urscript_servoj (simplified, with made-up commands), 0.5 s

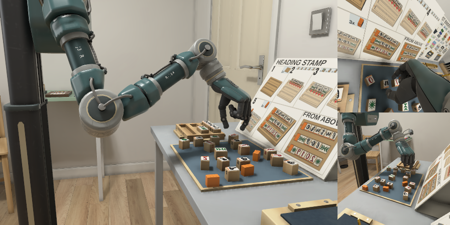R joints 14 26 -12 113 4 -95 47, 522 -250 77, -1 2 -100, 85 -53 -2, 18, tips 15 24 124, 15 69 126, 7 44 73, -10 40 66, -22 39 59. Torso joints 727. Base. Camera 196 -936 263, 19 96 -20, 98 -19 0
servoj([0.2528, 0.4587, -0.2100, 1.9698, 0.0655, -1.6584, 0.8182])
rq_move(208)
set_thumb([0.015, 0.024, 0.124])
set_index([0.015, 0.069, 0.126])
set_middle([0.007, 0.044, 0.073])
set_ring([-0.010, 0.040, 0.066])
set_little([-0.022, 0.039, 0.059])
set_torso([0.727])
set_base([0.000, 0.000, 0.0000])

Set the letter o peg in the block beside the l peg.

servoj([0.4031, 0.4465, -0.0768, 1.6540, -0.0921, -1.7036, 1.0119])
rq_move(210)
set_index([0.015, 0.068, 0.126])
set_middle([0.006, 0.044, 0.073])
set_little([-0.021, 0.039, 0.059])
